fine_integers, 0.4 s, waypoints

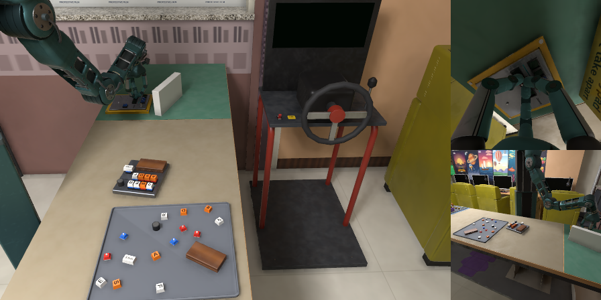R 457 325 836, 0 1 -100, -10 -100 -1, 4, tips 0 -14 152, 3 2 150, -12 7 152. Base. Camera -61 -949 1495, 50 64 -58, 79 -62 1
45741,32540,83616,-31324,1492,1,413,0,-1369,15181,308,178,15005,-1199,692,15174,0,0,0

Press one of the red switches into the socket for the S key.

45732,32534,83441,-31355,1492,21,1174,0,-1775,15164,575,338,15001,-1479,859,15169,-8,3,4
